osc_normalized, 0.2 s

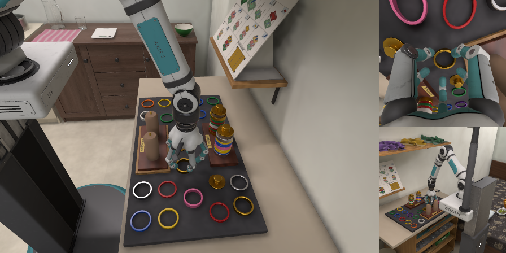R 525 -102 886, 0 -1 -100, -24 97 -1, 66, tips 0 -41 147, 38 -12 147, 24 33 147, -24 33 146, -38 -12 147. Base. Camera 473 -573 1464, 10 73 -67, 99 -11 3

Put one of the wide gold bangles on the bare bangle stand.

[-0.003, 0.012, -0.005, 0.010, -0.008, 0.023, 0.16, 0.000, 0.000, 0.000, 0.000, 0.000, 0.000, 0.000, 0.000, 0.000, 0.000, 0.000, 0.000, 0.000, 0.000, 0.000, 0.000, 0.000, 0.000]
